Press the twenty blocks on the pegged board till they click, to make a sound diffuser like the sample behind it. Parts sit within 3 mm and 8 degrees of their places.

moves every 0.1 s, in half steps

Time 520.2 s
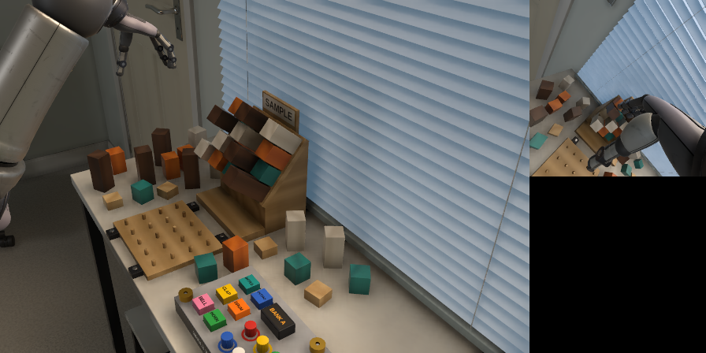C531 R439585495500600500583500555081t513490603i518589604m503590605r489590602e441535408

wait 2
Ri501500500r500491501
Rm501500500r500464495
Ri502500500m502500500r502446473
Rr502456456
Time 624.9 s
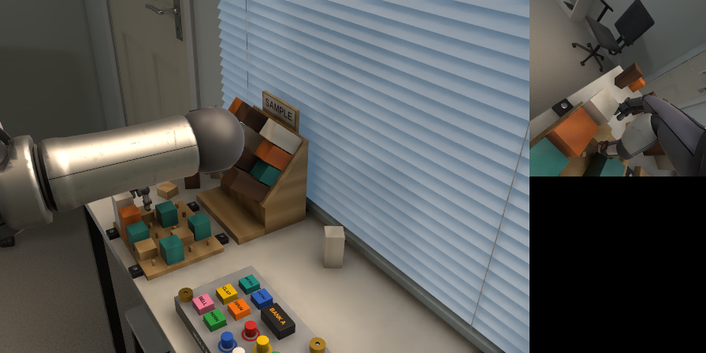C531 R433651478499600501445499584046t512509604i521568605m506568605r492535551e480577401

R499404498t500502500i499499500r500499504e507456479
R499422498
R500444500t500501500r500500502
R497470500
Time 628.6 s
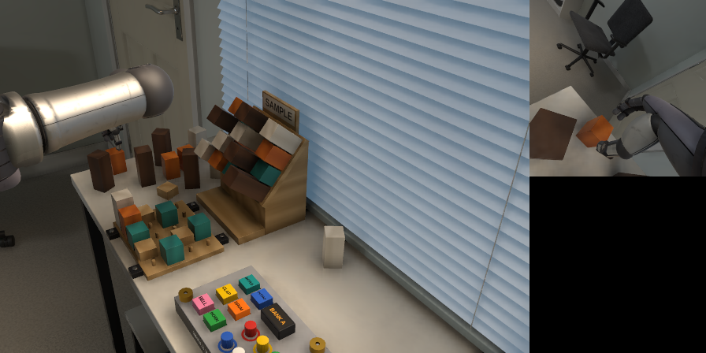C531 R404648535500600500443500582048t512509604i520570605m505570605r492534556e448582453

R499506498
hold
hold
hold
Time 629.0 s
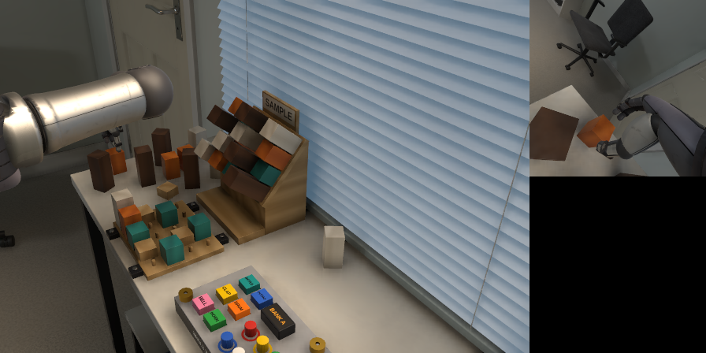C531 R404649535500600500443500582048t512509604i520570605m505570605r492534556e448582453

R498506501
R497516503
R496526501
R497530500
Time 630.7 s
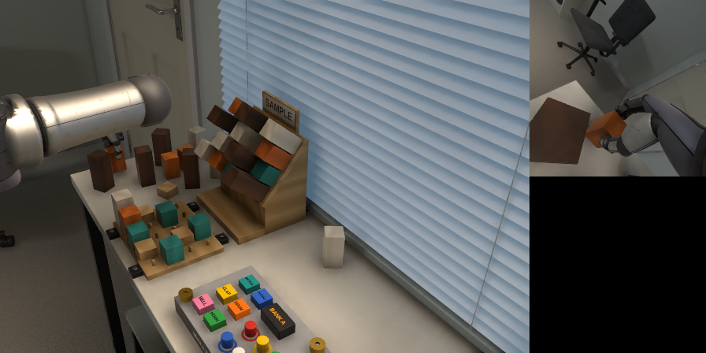C531 R404654535500600500443500582031t513517604i520561605m506561605r492534554e447586453

R506412488i499491498r500500498e522450485
R511396476r500500498e532440469
R519390459t501516496m500491497r500500498e541436455
R529396441e548434438
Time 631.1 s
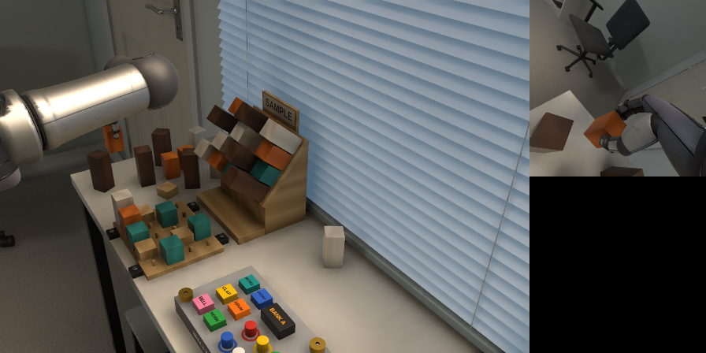C531 R406637531500600500443500582031t513517605i520561605m505560606r492534551e453575449

R538410423500502500500r500500498e552442425
R546432407
R551454395
R555476389500502500500r500501498e551478388
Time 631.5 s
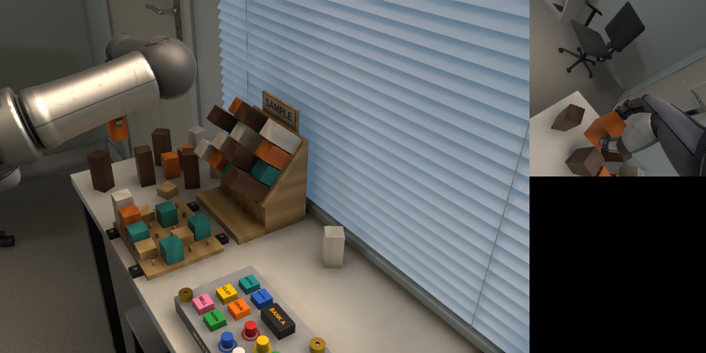C531 R414623516500600501444499583031t513517605i520560605m505560605r492534549e463565433

R555492387e544492383
R557506385e538504378
R557514385499502498500e528510375
R557520385r500501499e518518373
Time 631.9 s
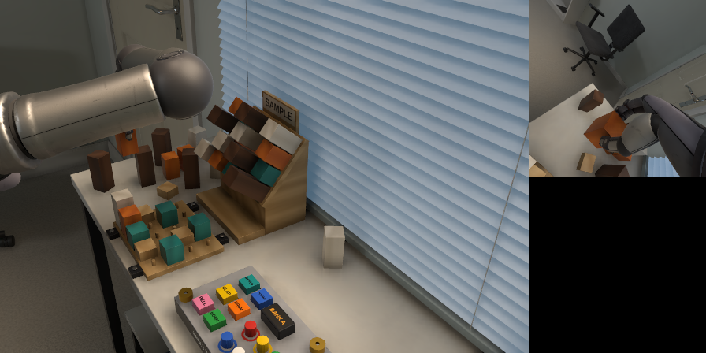C531 R425623496500600501445499584031t513517605i520560605m505560605r492535548e470565411

R555524387e509526370
R555526387498502501500
R553528391
R548530400
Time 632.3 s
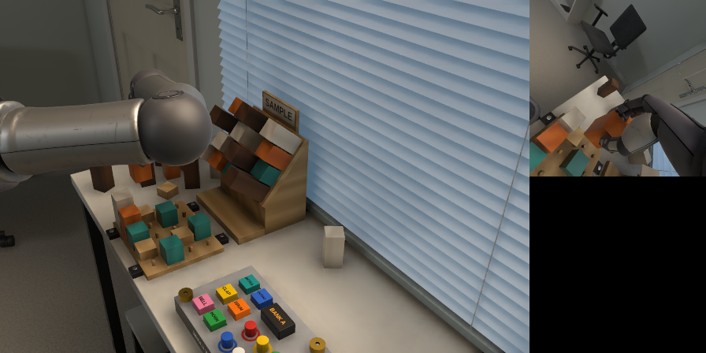C531 R435628475500600501446499584031t513517605i520560605m505560605r492536547e471570387

R542532415
R531532437499502498500
R520532458
R509526480
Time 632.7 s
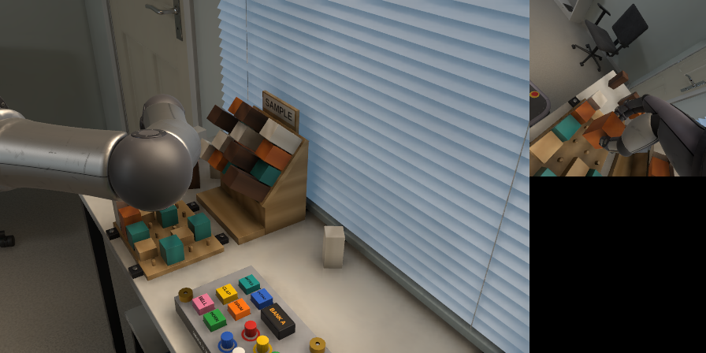C531 R442634462500600501447499585031t513517605i519560605m505560605r492536547e467574372

R504520492
R500512500
hold
R498502501
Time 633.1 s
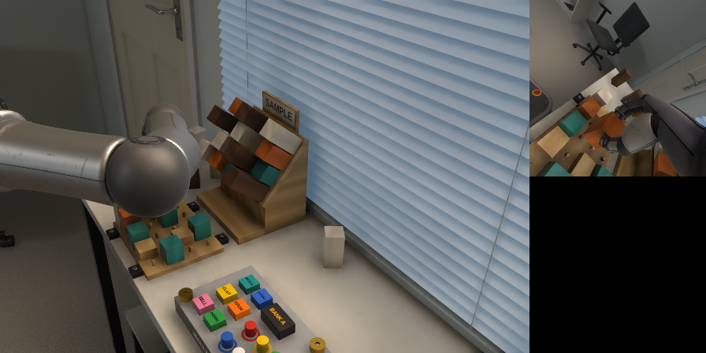C531 R442636461501600501447500585031t513517605i519560605m505560605r492536547e466575371

hold
hold
hold
R500504503500498503500
R501510504499498506500t500517496i500493499
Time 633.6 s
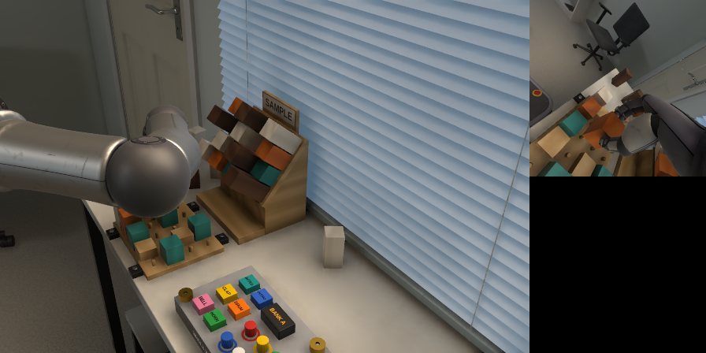C531 R443637461500600501447499585031t513517605i520560605m505560605r492536547e466575371

R501522504
R500530503e503518507
R498540501
R498546501
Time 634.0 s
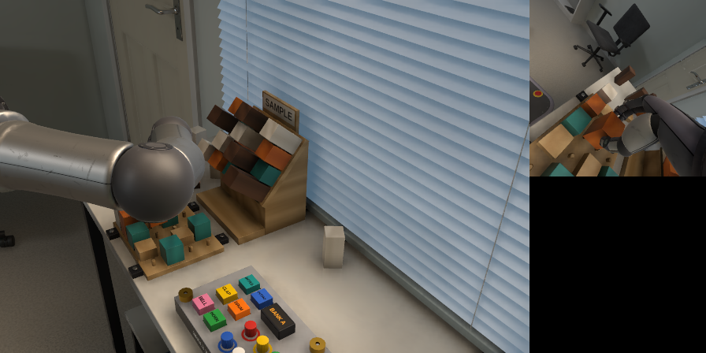C531 R443643461498600500446498584031t512517604i520560605m505560605r492536547e467577373

R497540500
R498530501
R498518501
R498512501
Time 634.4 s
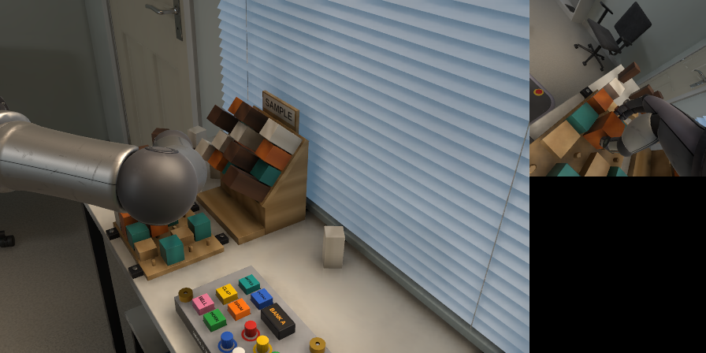C531 R443649461498600501446498584031t512517604i520560605m505560605r492536547e468579374

R498508501
R498506501
R498506501
R498506501
